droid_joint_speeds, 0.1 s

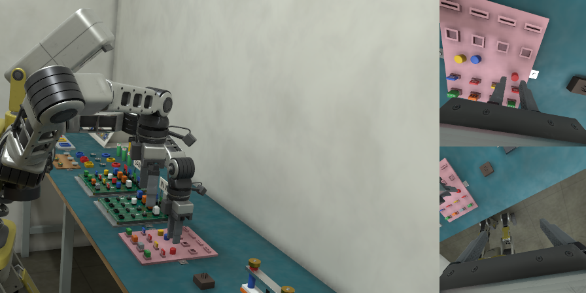R joints -14 131 34 123 -49 81 -133, 321 -243 283, 0 0 -100, 0 -100 0, 110. L joints 93 12 -107 84 -85 75 -95, 451 9 58, -1 0 -100, 24 -97 -1, 28. Torso joints 379. Base. Camera 133 -1406 695, 28 93 -24, 96 -26 12

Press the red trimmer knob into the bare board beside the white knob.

[0.00, -0.02, -0.01, 0.00, -0.01, 0.00, -0.01, 0.00, -0.08, -0.08, -0.03, -0.11, -0.04, -0.04, -0.01, 0.75, 0.000, 0.000, 0.000, 0.00]
